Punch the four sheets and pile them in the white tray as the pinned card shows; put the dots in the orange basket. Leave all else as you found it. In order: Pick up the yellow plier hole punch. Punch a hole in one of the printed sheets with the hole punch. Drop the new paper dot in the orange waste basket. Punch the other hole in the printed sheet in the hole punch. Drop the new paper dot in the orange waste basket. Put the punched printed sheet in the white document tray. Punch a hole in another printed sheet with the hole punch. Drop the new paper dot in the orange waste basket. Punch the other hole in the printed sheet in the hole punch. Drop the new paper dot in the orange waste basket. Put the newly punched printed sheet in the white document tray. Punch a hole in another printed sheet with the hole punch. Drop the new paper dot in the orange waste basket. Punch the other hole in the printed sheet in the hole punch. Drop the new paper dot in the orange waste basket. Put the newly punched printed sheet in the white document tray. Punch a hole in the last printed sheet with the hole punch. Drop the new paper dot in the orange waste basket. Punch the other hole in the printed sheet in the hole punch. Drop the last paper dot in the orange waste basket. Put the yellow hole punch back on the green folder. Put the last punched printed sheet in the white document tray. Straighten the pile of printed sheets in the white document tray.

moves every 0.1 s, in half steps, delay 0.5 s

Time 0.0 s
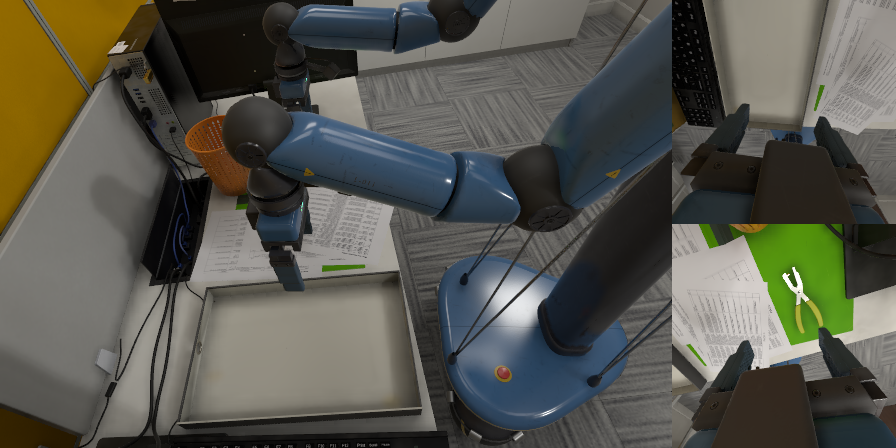C550 R467633441500600500508500600094e547576436 L473617334500600500507500600094e549582328

hold
R522498505500500508500 L506486494500498506500
R555494511502500520500 L517466484500494515500
R579492514504500526500 L525452479500490521500
R585490516503500530500 L530448476501490523500
R585490518501500530500 L529450475499492523500
R583490517502500528500 L524452476499492523500
R579492516504502528500 L522452477499490523500
R579492516504502528500 L522452475500490521500
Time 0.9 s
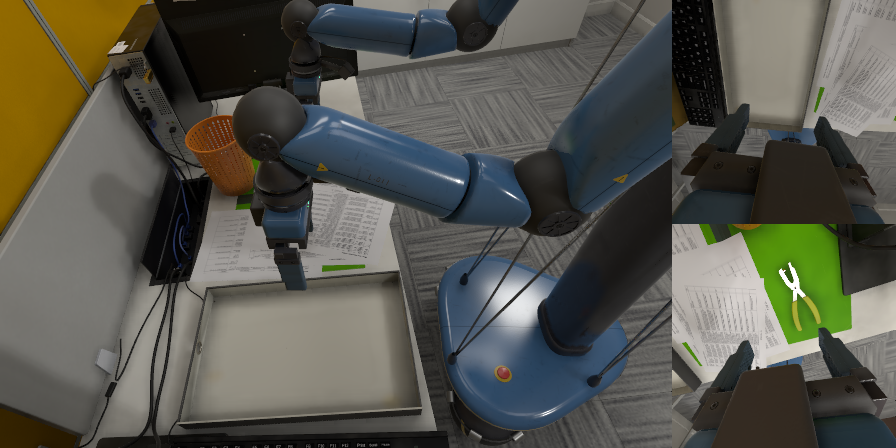C550 R475632443491600501508500600094e556581435 L475612332493600500504501600094e553583327

R581490516503500530500 L524450476500490521500
R583490515503500530500 L526450477499490523500
R562492511502500521500 L520464483499494516500
R526496504 L509484492500498506500
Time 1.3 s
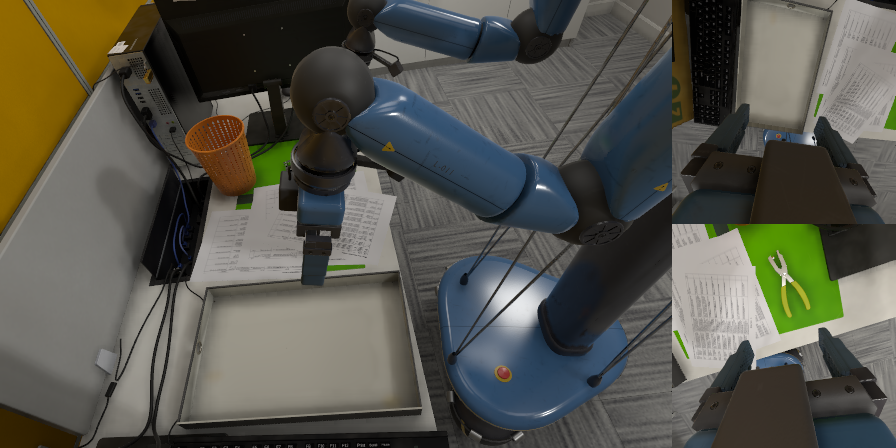C550 R495630447466594503508500600094e592591433 L482600326472596498496501600094e565587325

R501500502
hold
hold
hold
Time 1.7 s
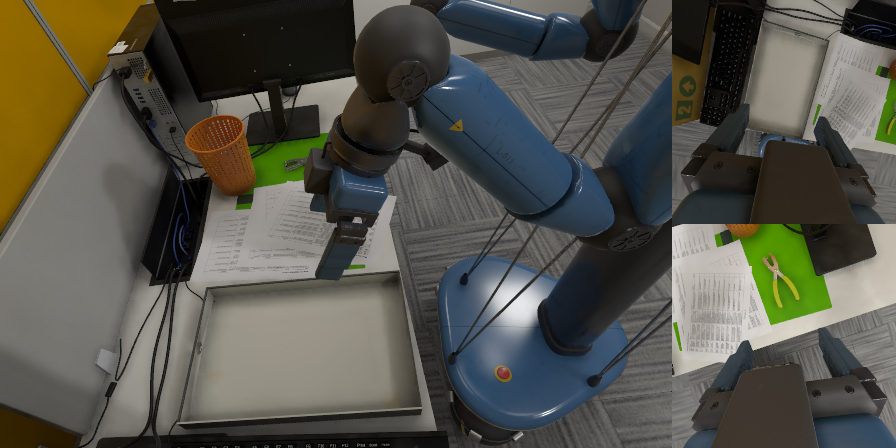C550 R511628451449586504508500600094e614589427 L487590322459591495490500599094e571589325

hold
R505500497 L504496499
R502500499
hold
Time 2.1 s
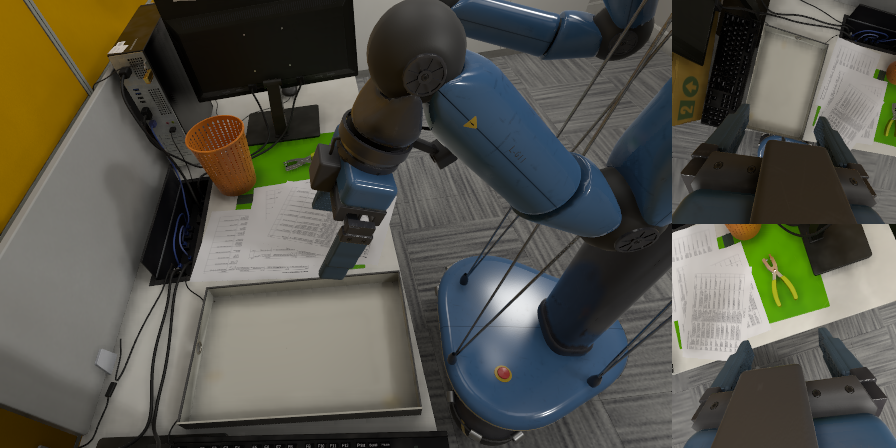C550 R512628451447585504508500600094e619588425 L487590322458591495489500599094e572589324

hold
hold
hold
B499495500
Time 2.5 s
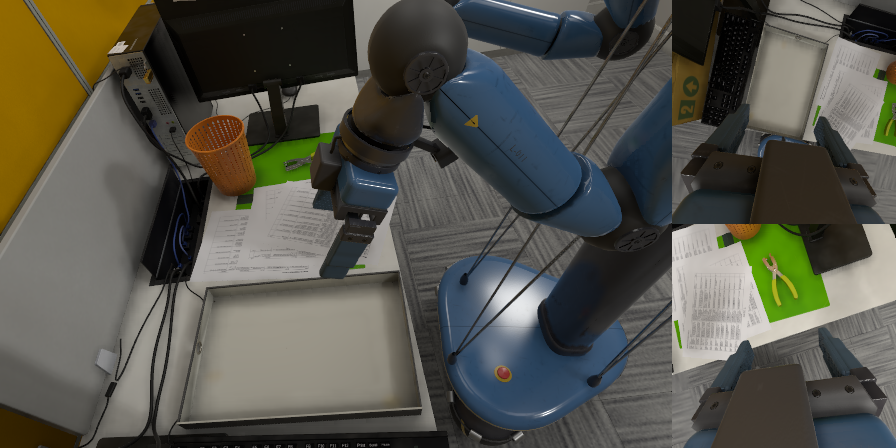C550 R512628451447585504508500600094e619588425 L488589321458591495489500599094e572589324

B498488499
B497480498
R502502507 B495473497
B494466496
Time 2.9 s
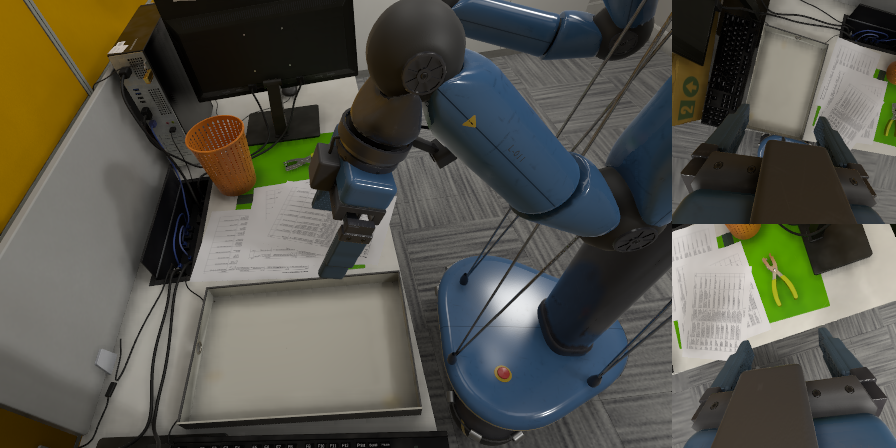C550 R512628451447585504508500600094e619588425 L487589322458591495489500599094e572589324

B493460495
B493456495
B492453495
B491450495
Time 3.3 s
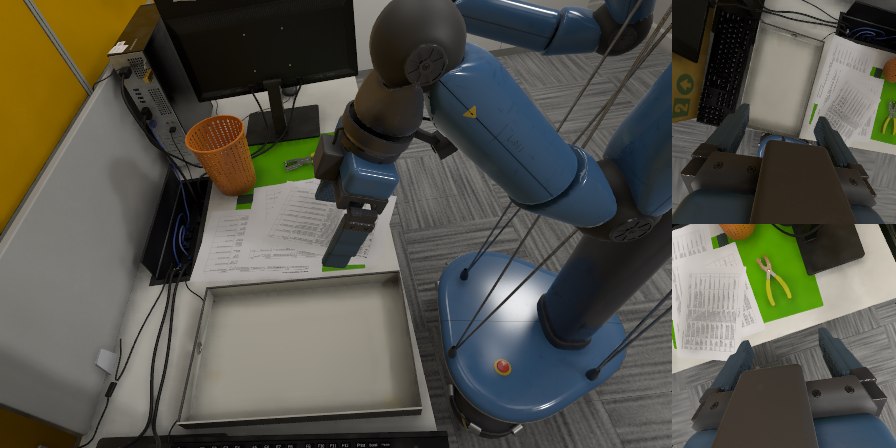C550 R514627456447585505509500600094e620588430 L488589327458591496490500599094e573589329

B491449495
B491449495
B491450495
B492452495
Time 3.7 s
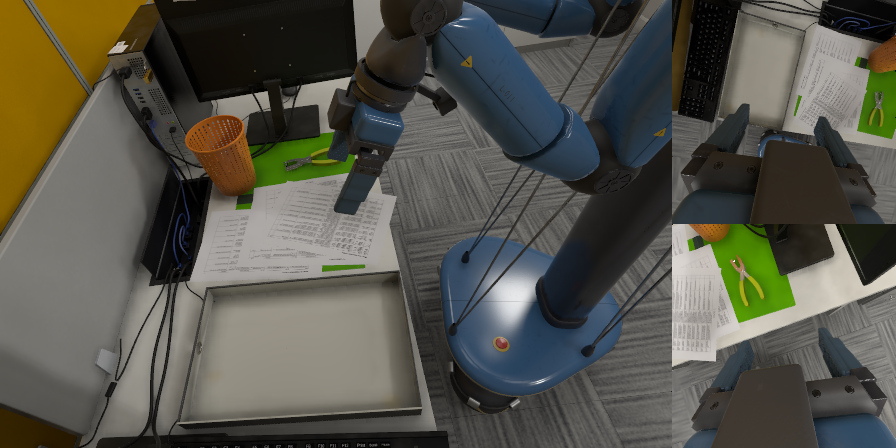C550 R520628477447585505510500600094e625588447 L492589348458591496491500600094e576589347

B493456495
B494462495
B494467496
B495473497
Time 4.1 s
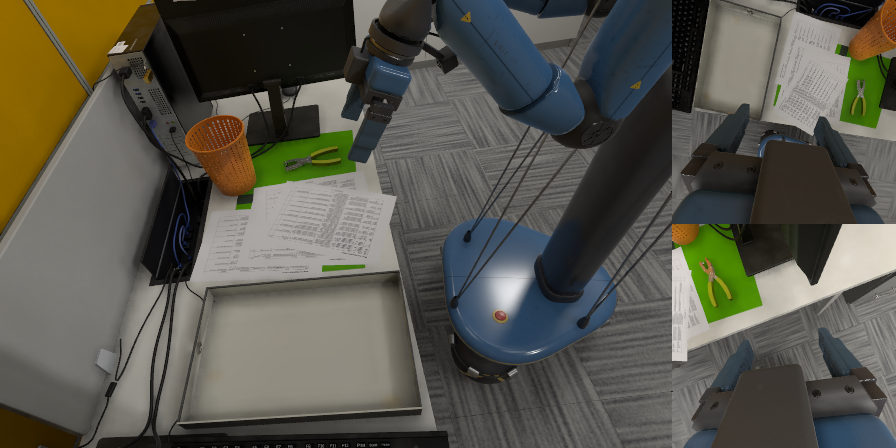C550 R527628501448585506512500599094e632588469 L498589372458591497493500600094e581589369

B497480498
B498488499
hold
hold
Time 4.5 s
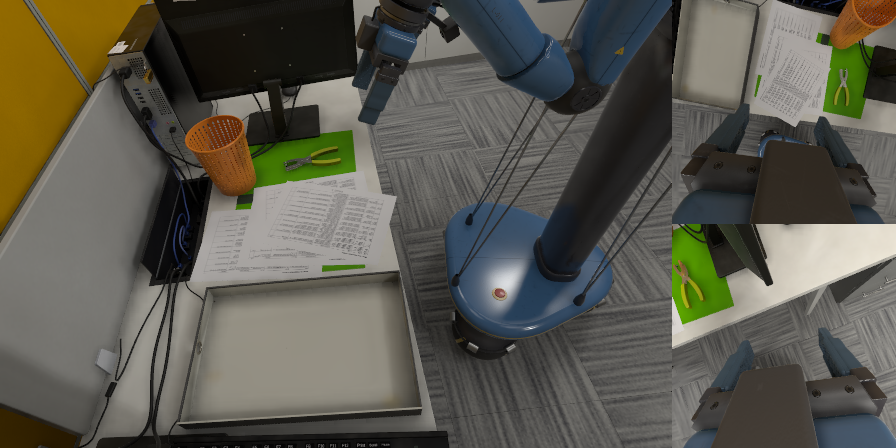C550 R534628521448585506513500599094e638588488 L502589393458591497494500600094e586589389

hold
hold
hold
hold
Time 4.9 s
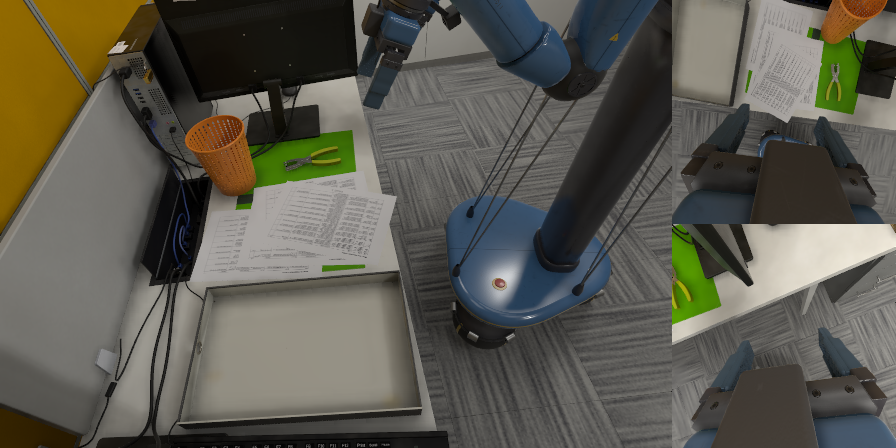C550 R536628529448585507513501599094e641588497 L505589401458591497495500600094e589589399

hold
R500508500e500508500 L500508500e500508500
R501522498e500524500 L499524498e500524500
R499536498e500538500 L499538498e500538500
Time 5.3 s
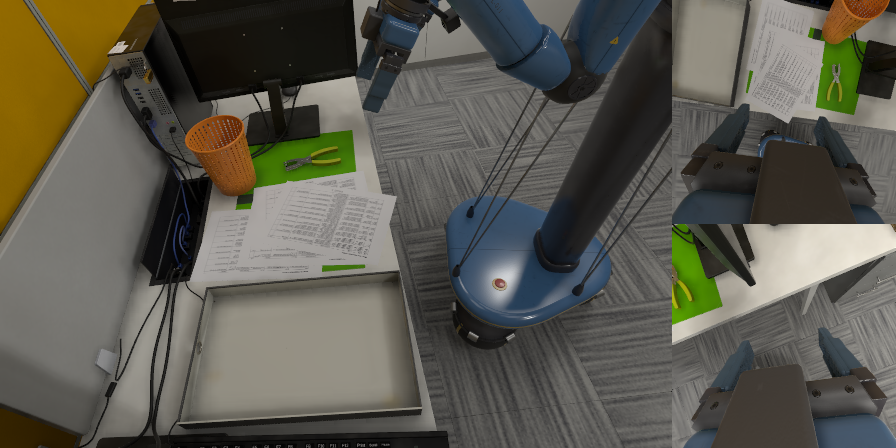C550 R536628528448585507514500599094e641588497 L504589400458591498495500600094e589589399

R498548499e500542500 L500548500e504544499
R499554502e500542500 L502552501e509544499
R502546501e502540499 L502544501e504542499
R502538501e500540500 L500540500e500540500
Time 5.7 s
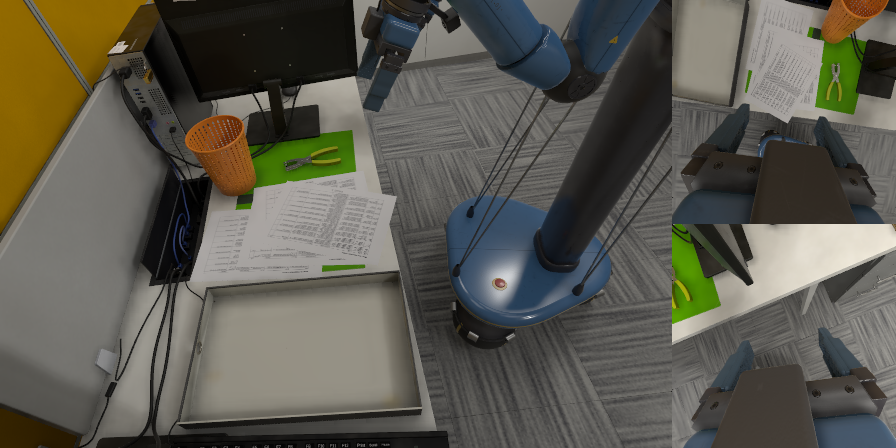C550 R536630528448585507514500599094e642590497 L504592401458591498495500600094e589591399

R500538500e500540500 L500538500e498540499
R500540500e500540500 L500540500e500540500
R500536500e500540500 L500538500e498540499
R500530500e500540500 L500532500e494540500
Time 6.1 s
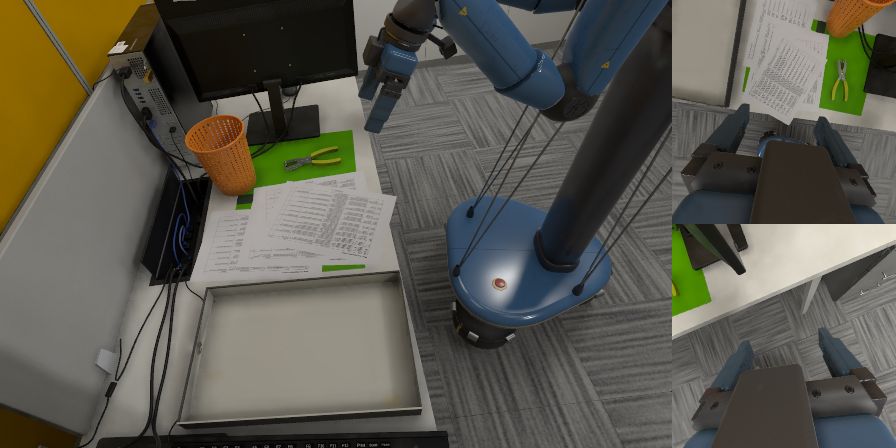C550 R536641528448585507514500599094e642599497 L504603400458591498495500600094e590601399

R500520500e499534502 L500518500e489530501
hold
hold
hold
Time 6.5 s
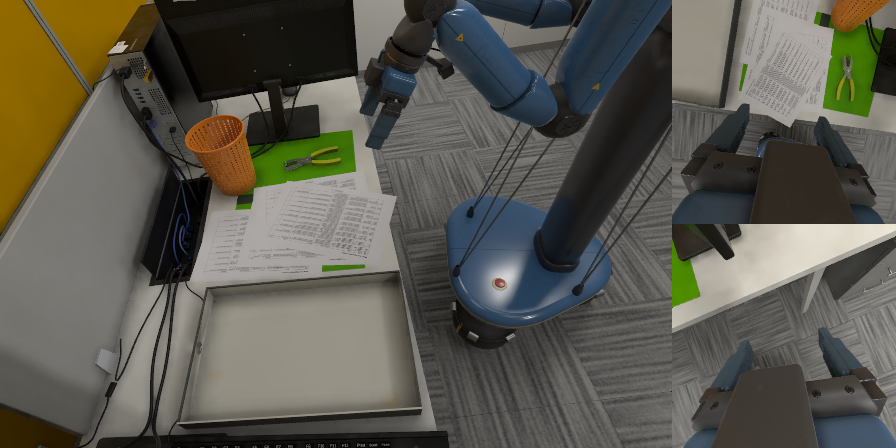C550 R536650528448585507513500599094e642608497 L504612400458591498495500600094e590610399

hold
hold
R479496458500496500486 L509514505
R457490416500490500500 L519526508
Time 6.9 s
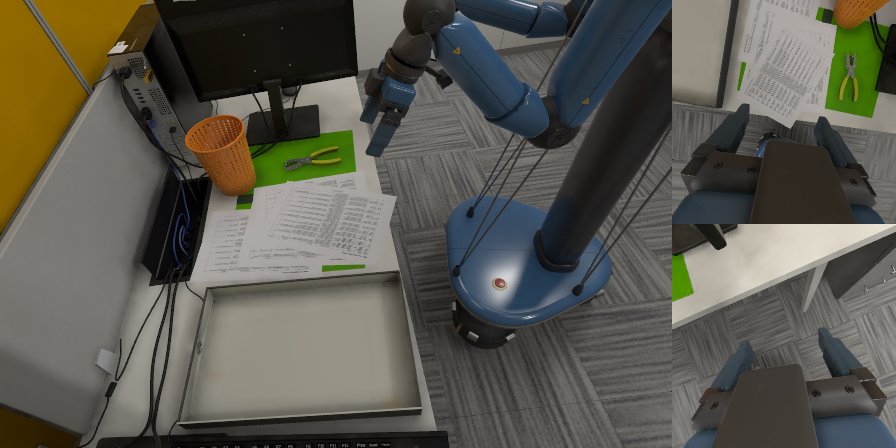C550 R536652528448585507514500599094e641613497 L504614400458591498495500600094e588614399

R451488401500488500500 L522530509
R451488401500488500500 L520530510
R451490401498488499500 L520530510500502500500
R451490401498488499500 L520532508
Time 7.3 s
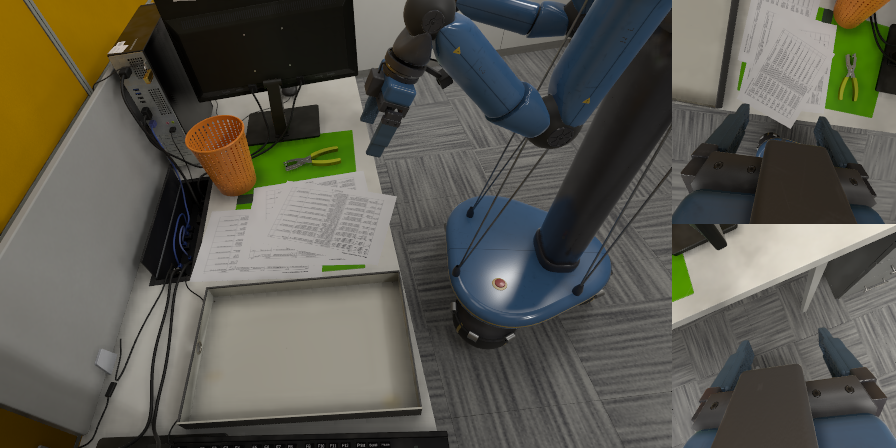C550 R536652527448585507513500599094e641612497 L504614401458591498495500600094e589614399

R451490401500488500500 L520530508
R451488401499488502500 L522530509
R452488404498488501500 L522530509
R452488404498488499500 L520530508
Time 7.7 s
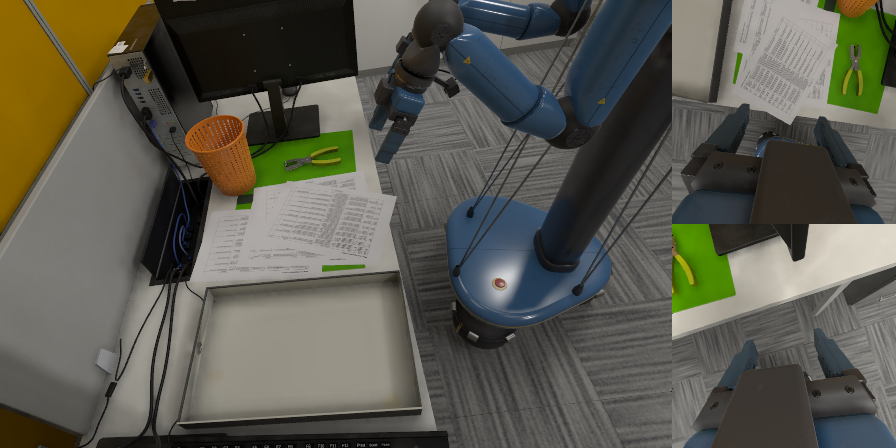C550 R524650503447585502504500600080e633614505 L510622403458591498495500600094e599615398

R450490405498488499500 L520530510
R445494412500490500500 L520532510
R434504429500492500500 L520532508500502500500
R425514450 L522530509
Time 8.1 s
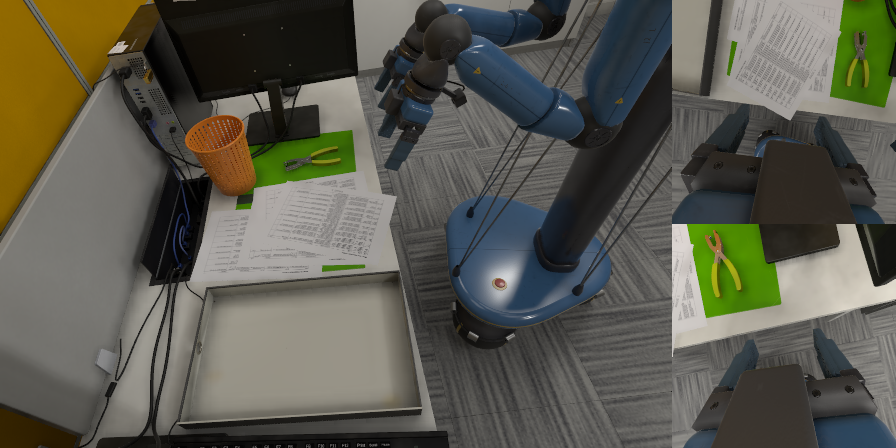C550 R515648484447585498496499600080e623615505 L514628405458591498496500600094e606615398

R421524472 L522530511
R421528486 L520530510
R420530494 L520530508
R424528496499498502500 L520528508
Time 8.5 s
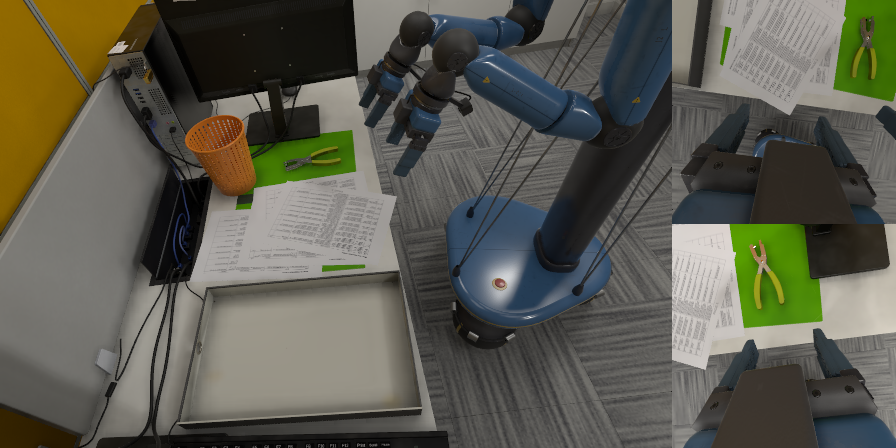C550 R501647462447585494488500599080e603613497 L519636407458591498496500600094e615615396

R454518499 L513518506
R487506502
hold
hold
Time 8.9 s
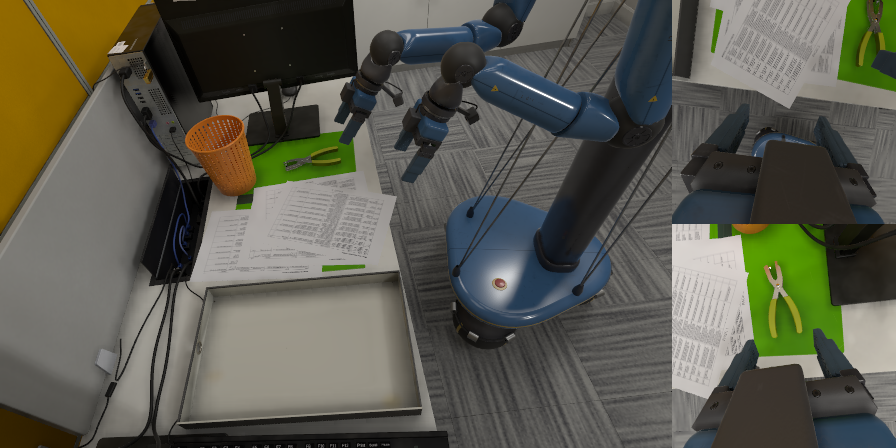C550 R485652457448585493487500599080e591610492 L523642409458591498496500600094e621614395

hold
hold
R498500499 L498500499
R496500499 L497500497
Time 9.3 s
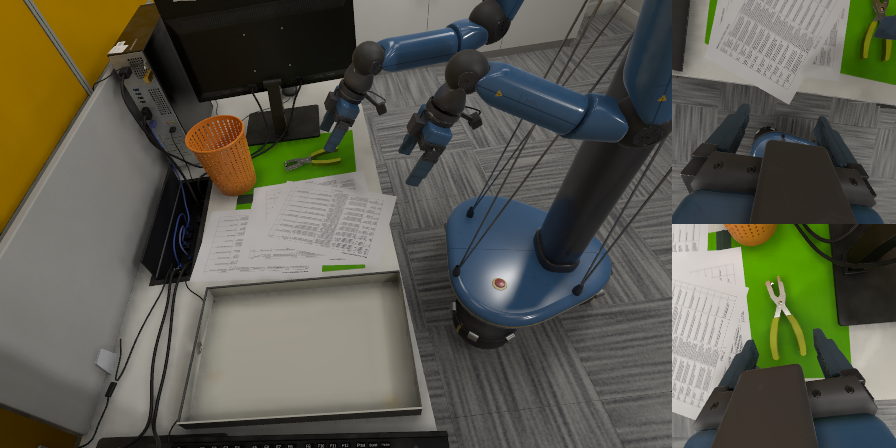C550 R477655456447585493486500599080e582606490 L525645410458591498496500600094e624613393

hold
hold
hold
R487522500
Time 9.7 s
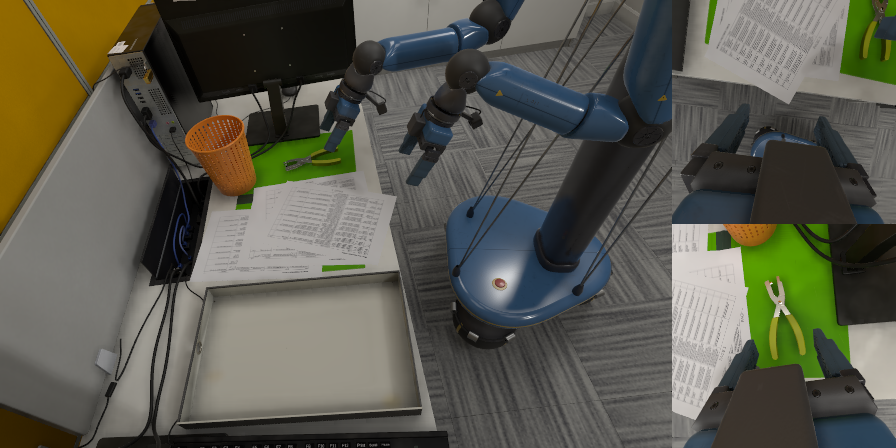C550 R477655456447585493486500599080e583606490 L525645410458591498496500600094e624613393

R477546501
R477550501
R482544499500498500500
R488536498
R492526498
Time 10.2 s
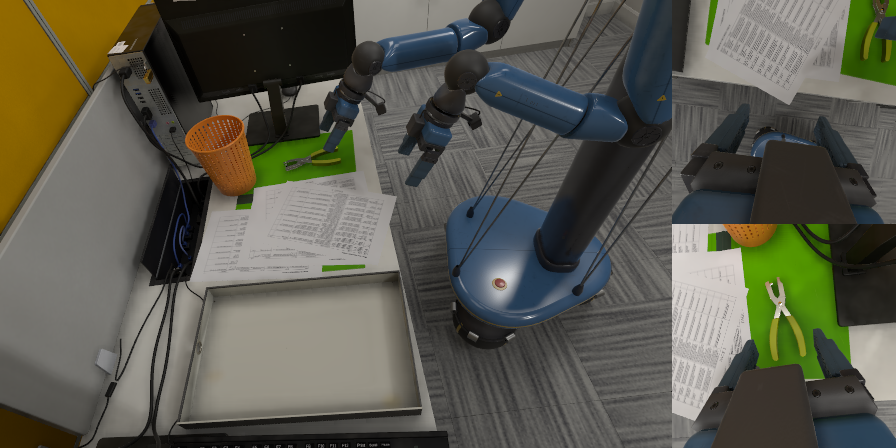C550 R477655456447585493486500599080e582606490 L524645410458591498496500600094e624613394

R498514499
R500504500
hold
hold
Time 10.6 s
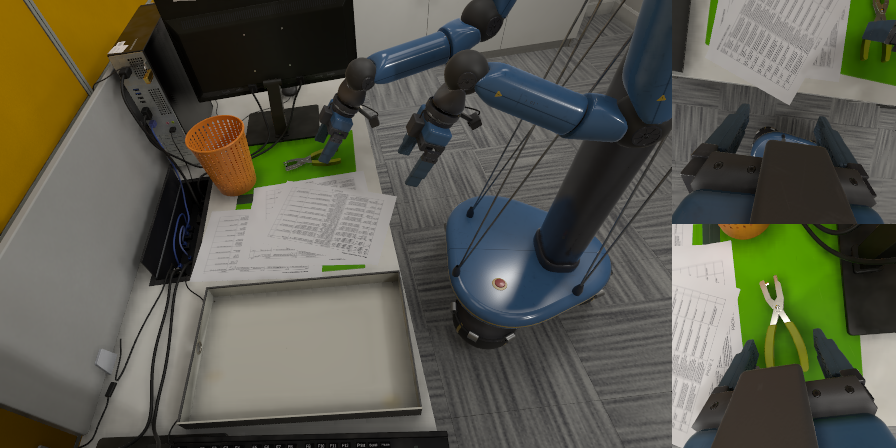C550 R472665456447585493486500599080e577603488 L524645410458591498496500600094e624613394

R500500500500500500460
R500500500500500500460
R500500500500500500460
hold
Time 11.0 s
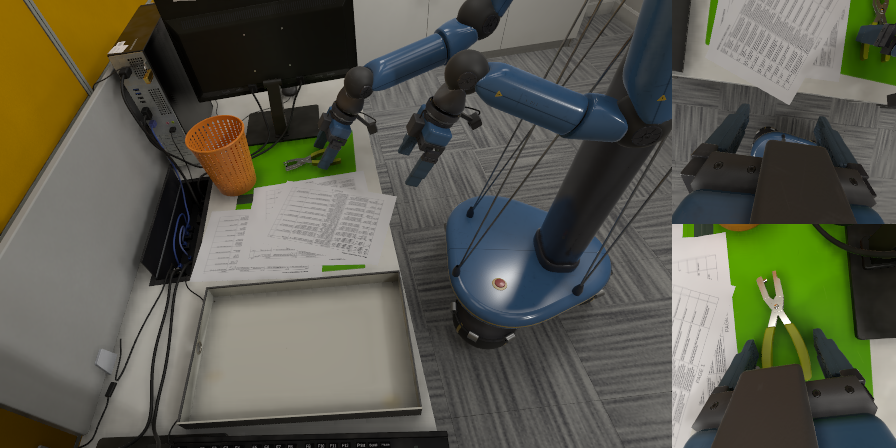C550 R471669456447585492485500599080e575602488 L524645410458591498496500600094e624613394

R500498500500500500460
R500500500500500500472
hold
hold
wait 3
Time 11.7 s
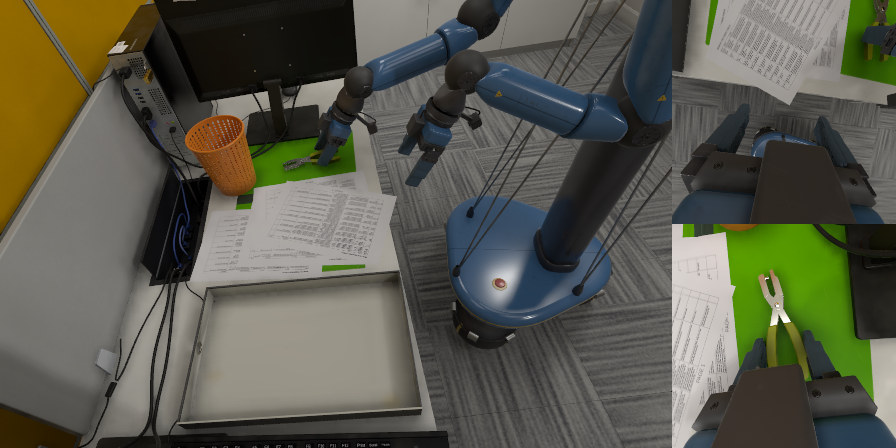C550 R471669456447585492485500599047e575602488 L524645410458591498496500600094e624613394

hold
R504482501
R512454502
R524436505494500498500
R541436510487498496500
R560454516476496495500
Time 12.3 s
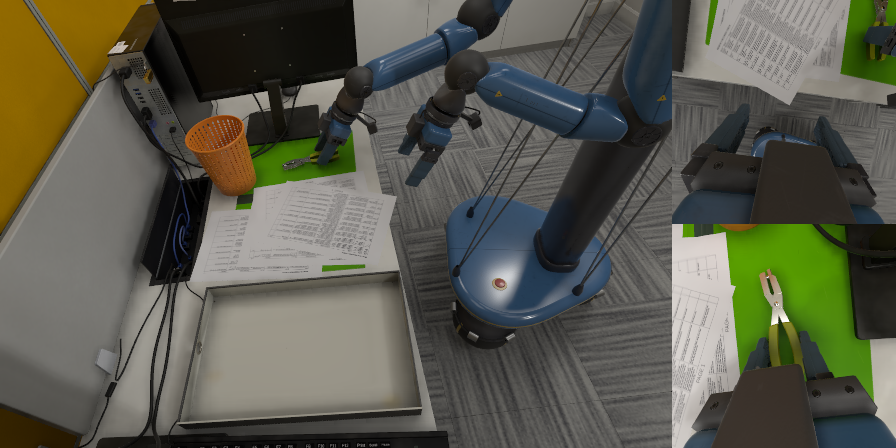C550 R471669456447585492485500599044e575602488 L524645410458591498496500600094e624613394

R576480523464496493500
R585498528457494491500
R585502528455494490500
R585502528453494490500
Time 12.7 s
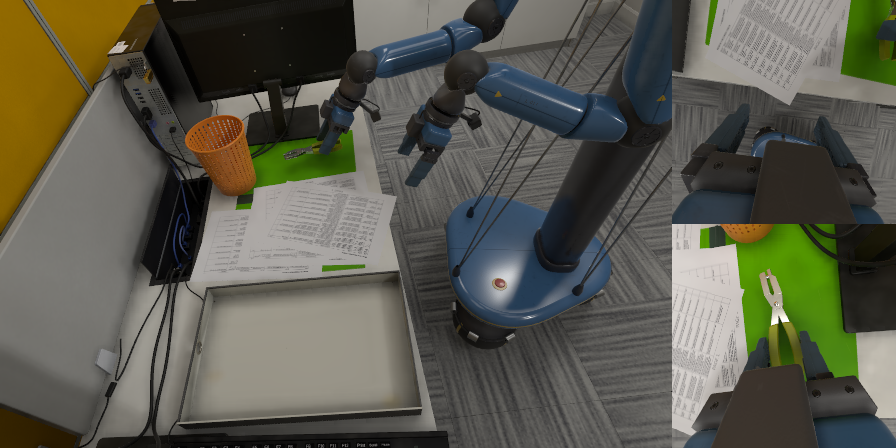C550 R475659456448585490485503599044e579604489 L524645410458591498496500600094e624613394

R587502529453494490500
R585500528455494490500
R585500528455494490500
R585498528455494490500
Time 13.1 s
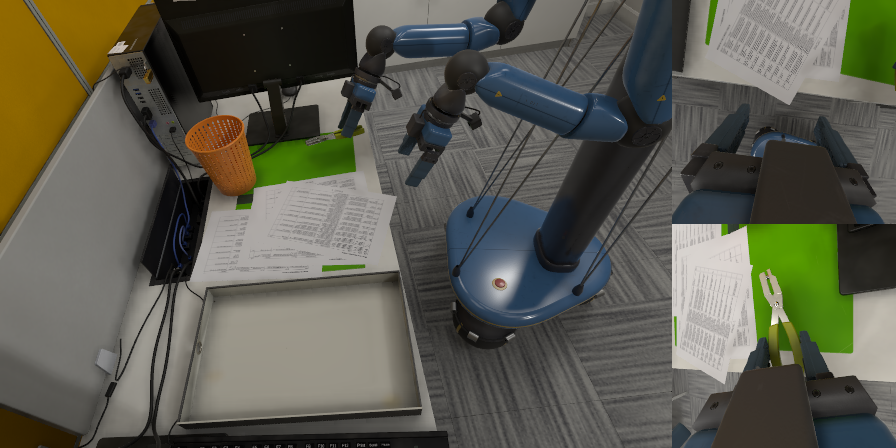C550 R494655463455581461483535592044e599613501 L524645410458591498496500600094e624613394

R585498530455494490500
R585500530455494490500
R584504532455496490500
R584518534457498491500
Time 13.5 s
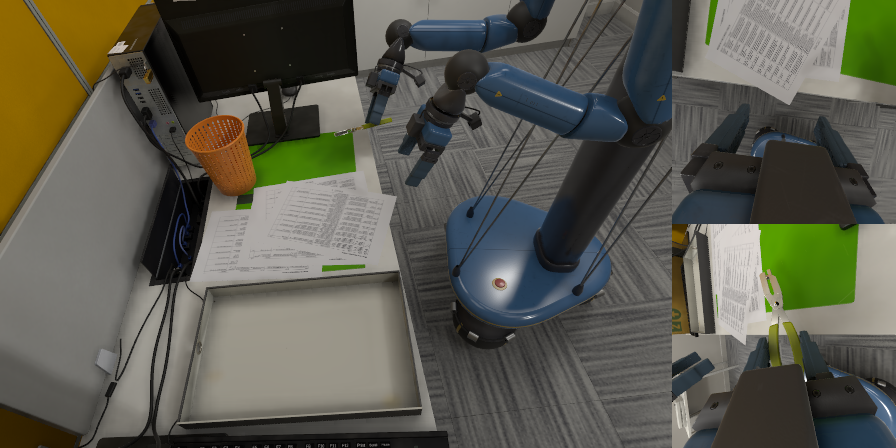C550 R511655469463568437483562576044e611615505 L524645410458591498496500600094e624613394

R579536535457504491500
R571552534459510490500
R565562534463512491500
R559566533469512491500
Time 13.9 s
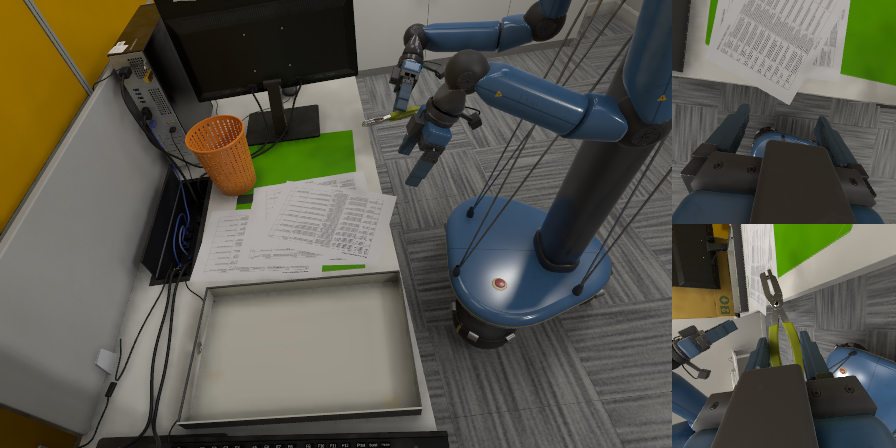C550 R529654476470544416486585550044e622615504 L524645410458591498496500600094e624613394

R555564532471512491500
R549554525475512492500
R527530515487506496500
hold
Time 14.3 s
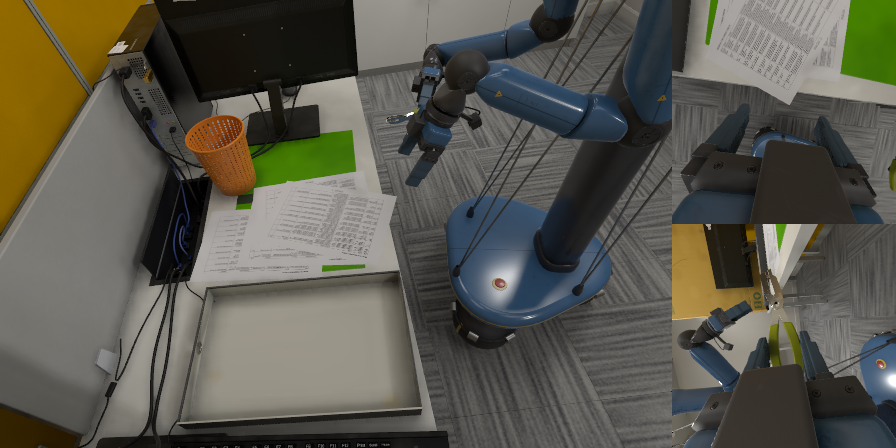C550 R546663484468517407493598521044e626615501 L524645410458591498496500600094e624613394

R501502498501498498500 L500500500
hold
hold
L500508500486522506466
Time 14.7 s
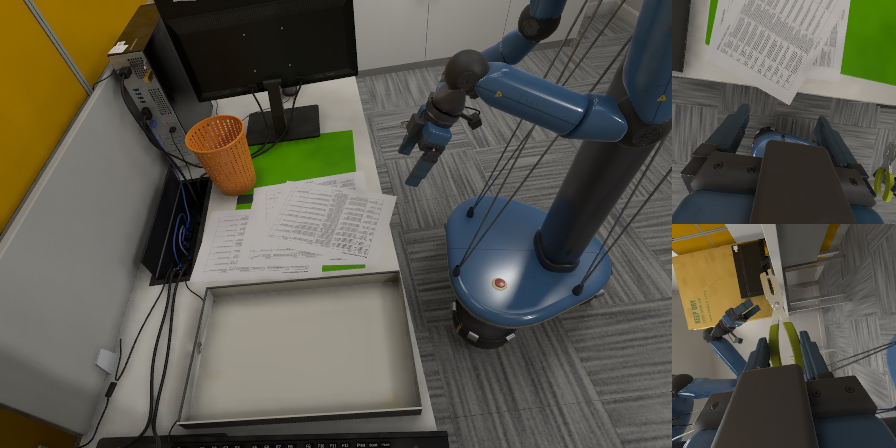C550 R557675491459499409499600500044e619615506 L524645410458591498496500600094e624613394

L500516500469544512500
L502518499465550512500
L501518498465550512500
L500518500465550512500
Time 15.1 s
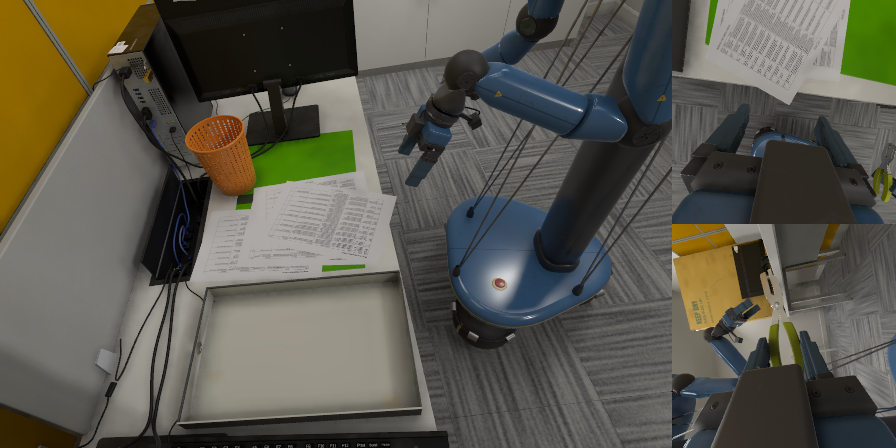C550 R557675490460500409500600500044e618615506 L524645410458591498496500600094e624613394

L500516500465550512500
L500518500465550512500
L499518502467548513500
L501516502466548515500
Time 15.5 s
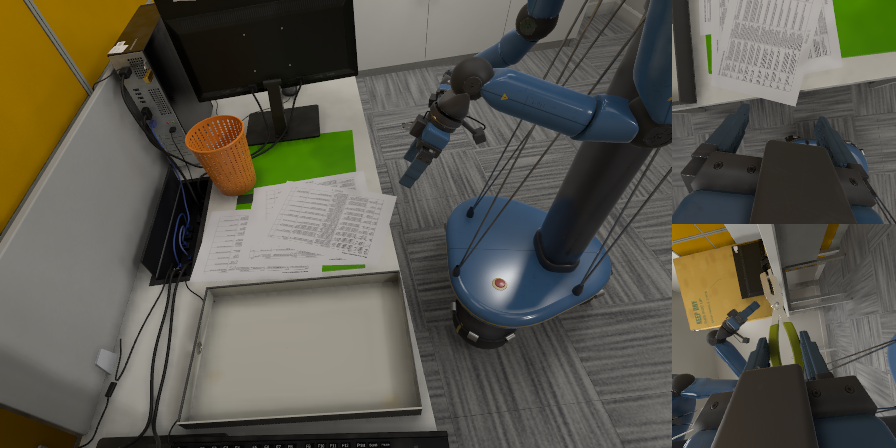C550 R557675490460500409500600500044e618615506 L524649410449586493530526592083e630612390

L501516502464550514500
L501518502465550512500
L499520502467548513500
L497528503467546519500
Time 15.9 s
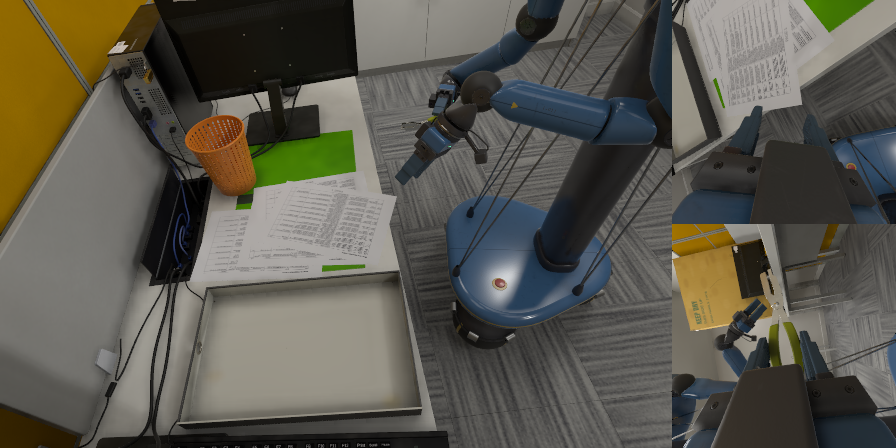C550 R557675490460500409500600500044e618615506 L524652410440579492555549568060e634610388

L495534503470540524500
L494538500482522526500
L490538499494508525500
L487536500499502525500
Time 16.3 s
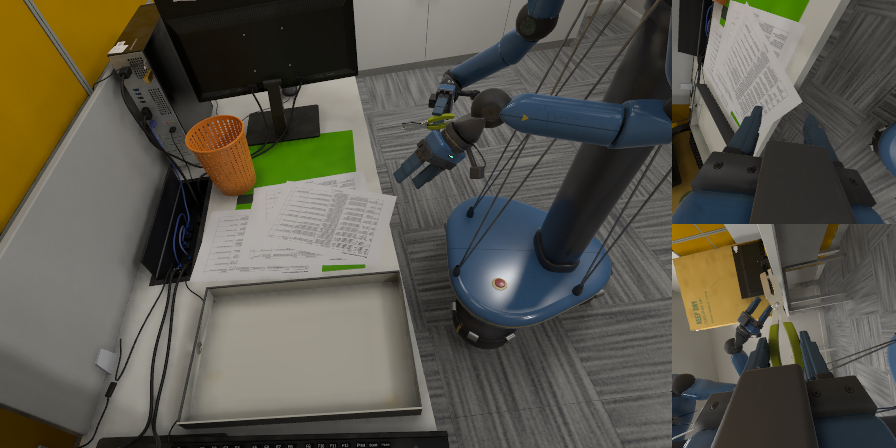C550 R557675490460500409500600500044e618615506 L524656411430571496568568528060e640608385

L480530502500502521500
L471522506502502515500
L465512504501500511500
L464506502500500506500
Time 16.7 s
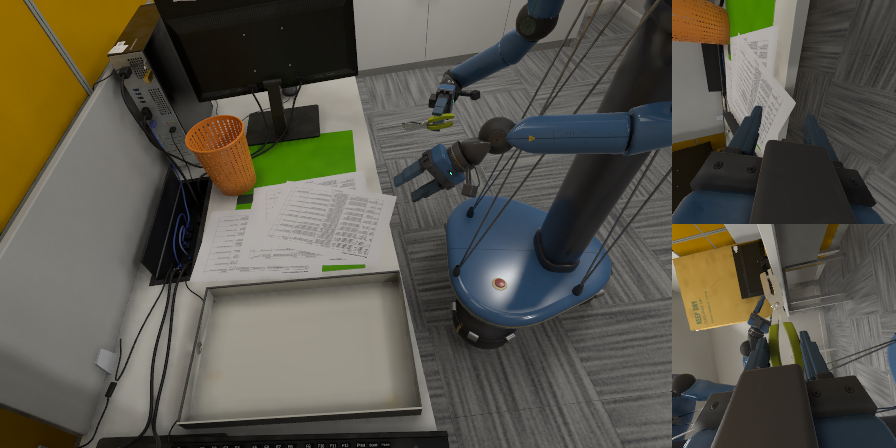C550 R557675490460500409500600500044e618615506 L523665411417556502556583498060e643607385

L473502500
hold
hold
hold
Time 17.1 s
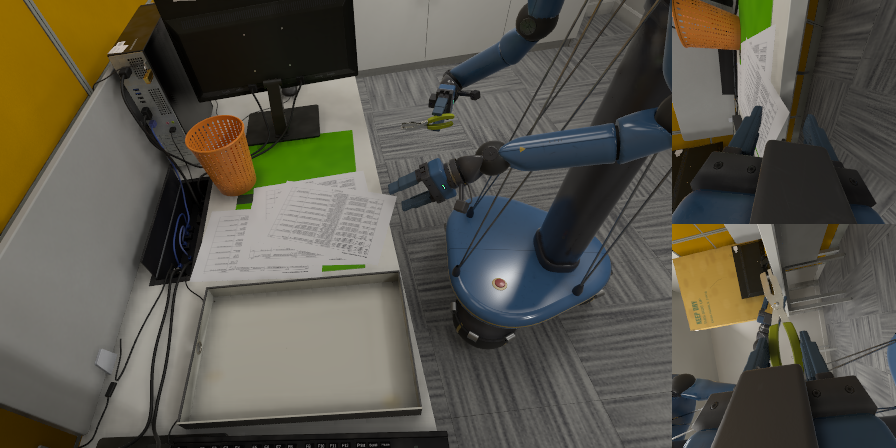C550 R557675490460500409500600500044e618615506 L518670411411546503546589498060e639608387

hold
hold
L502500501
hold
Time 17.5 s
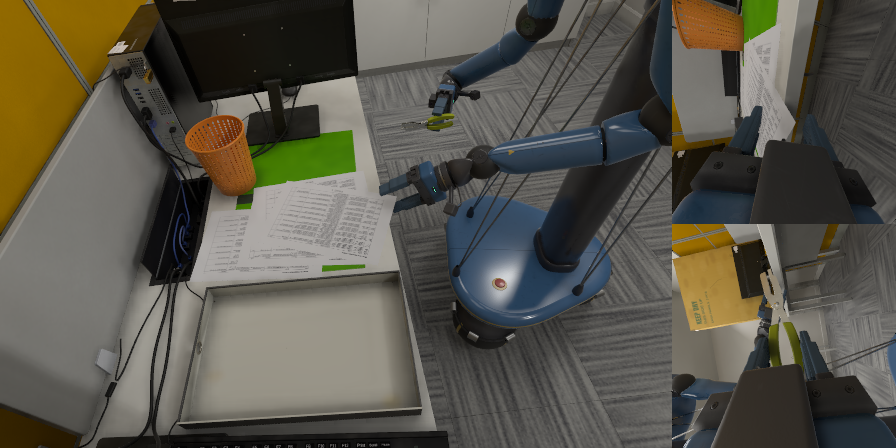C550 R557675490460500409500600500044e618615506 L513671411410544503544590498060e635610389

hold
L500500500499500502460
L500500500500500500460
L500500500500500500460
hold
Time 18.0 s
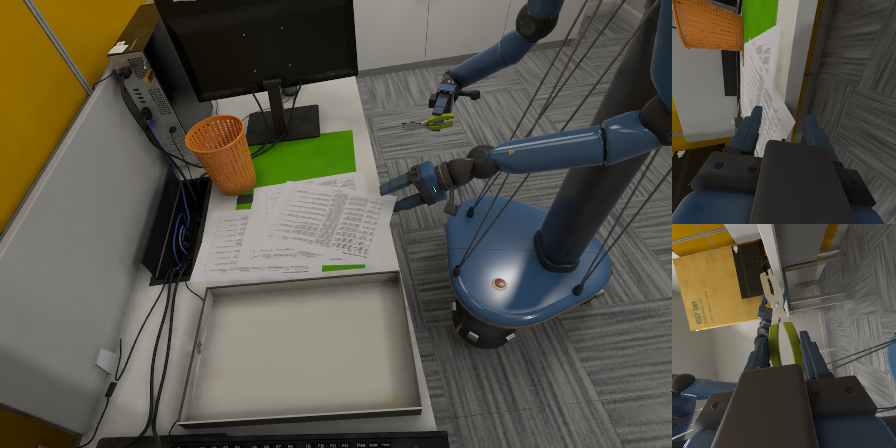C550 R557675490460500409500600500044e618615506 L513671411410544503544590498060e635610389

L500500500500500500460
L500498500500500500465
hold
hold
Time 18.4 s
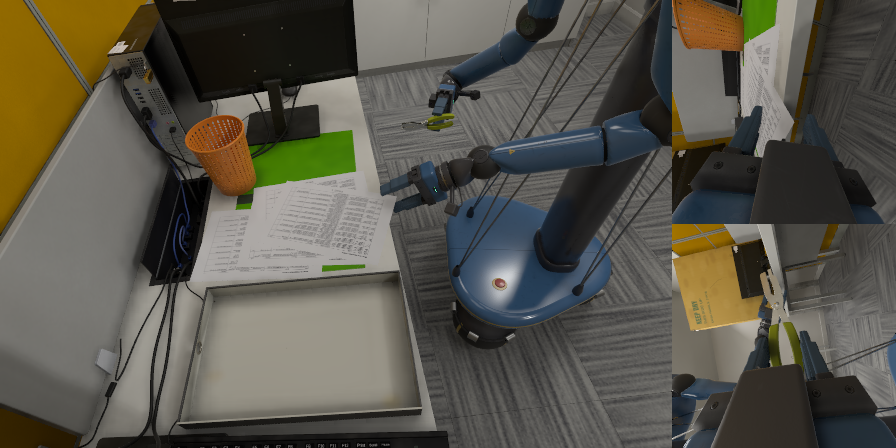C550 R557675490460500409500600500044e618615506 L513671412410544503544590498060e635610389

hold
hold
hold
hold
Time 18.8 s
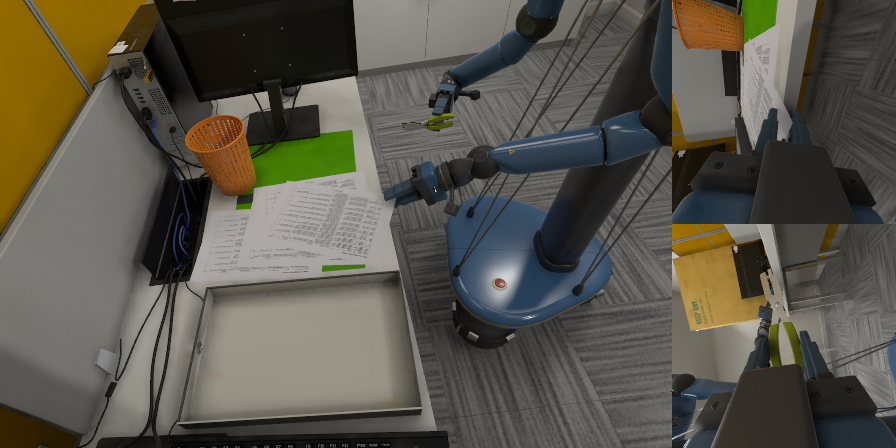C550 R557675490460500409500600500044e618615506 L513671411410544503544590498020e635610389

hold
L498492506501498498500
L497480516501494498500
L493478536501490498500
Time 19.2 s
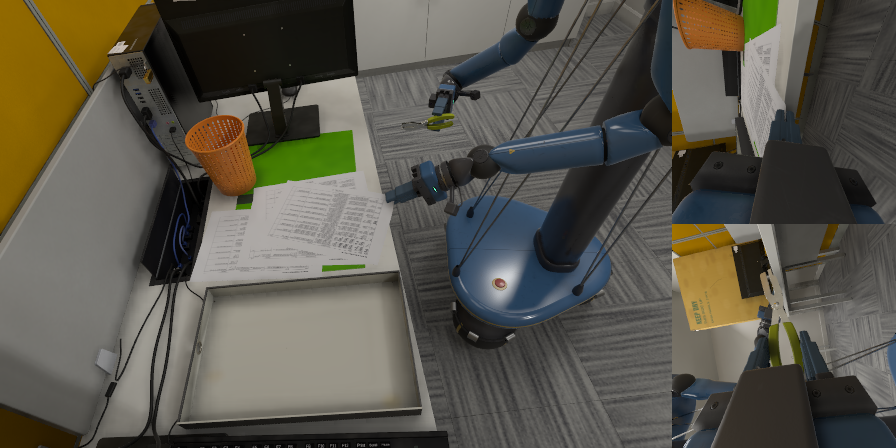C550 R557675490460500409500600500044e618615506 L513671411410544503544590498002e635610389

L485482554501484498500
L480488565501480498500
L476492572501480498500
L475494574501480498500
L476496572499478498500
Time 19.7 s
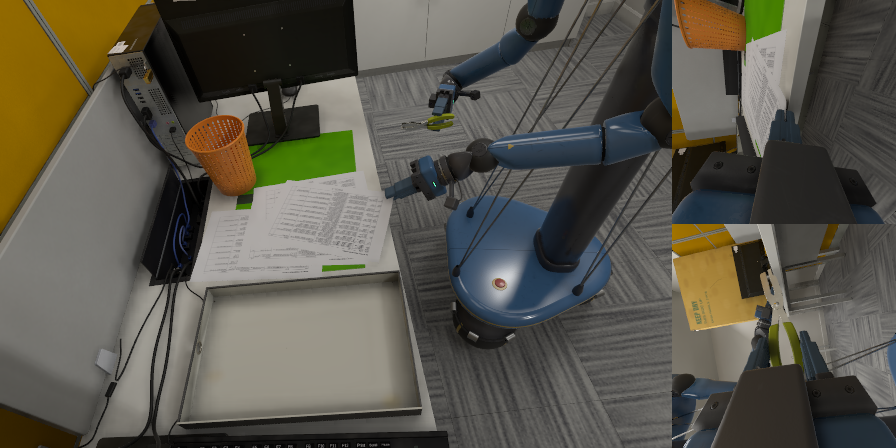C550 R557675490460500409500600500044e618615506 L513668415411545499545589500002e633611386

L477496568499478498500
L476498566501480498500
L477500562501482498500
L476500558501484498500
